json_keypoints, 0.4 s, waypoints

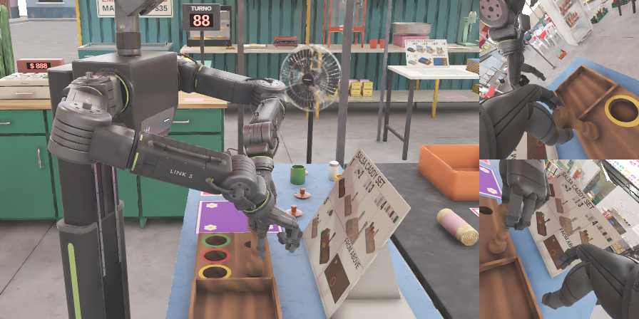R 538 -299 169, 0 0 -100, 66 75 0, 54, tips 13 6 105, 20 73 106, 5 72 105, -8 34 55, -18 33 50. L 457 -176 167, 2 0 -100, -31 95 0, 34, tips 13 -15 104, 20 -62 105, 5 -61 105, -9 -36 47, -18 -35 42. Base. Camera 768 -1231 670, -30 90 -31, 95 31 0
{"right": {"points": [538.1, -298.7, 289.0, 513.8, -326.7, 169.1, 562.7, -271.5, 168.9], "thumb": [12.8, 6.2, 104.7], "index": [19.7, 72.6, 105.6], "middle": [5.4, 72.4, 105.0], "ring": [-8.0, 33.6, 55.2], "little": [-18.1, 33.0, 50.0]}, "left": {"points": [454.7, -176.5, 287.2, 448.6, -150.3, 167.2, 465.5, -202.0, 167.3], "thumb": [13.2, -14.6, 104.2], "index": [20.1, -61.7, 105.0], "middle": [5.4, -61.4, 105.2], "ring": [-8.8, -35.8, 47.2], "little": [-18.2, -34.9, 42.4]}, "base": [0.0, 0.0, 0.000]}

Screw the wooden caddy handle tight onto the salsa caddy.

{"right": {"points": [531.2, -290.8, 301.0, 514.0, -321.4, 181.0, 548.6, -260.4, 181.0], "index": [19.7, 70.1, 105.5], "middle": [5.3, 72.3, 105.7], "ring": [-8.0, 33.6, 55.3], "little": [-17.9, 33.0, 49.6]}, "left": {"points": [454.7, -176.5, 303.2, 446.8, -144.8, 183.1, 467.3, -207.4, 183.4], "thumb": [12.1, -10.8, 104.3], "index": [20.2, -67.8, 105.1], "middle": [5.4, -68.1, 105.3], "ring": [-8.8, -34.7, 51.0], "little": [-18.4, -33.6, 46.6]}, "base": [-0.1, 0.1, 0.000]}
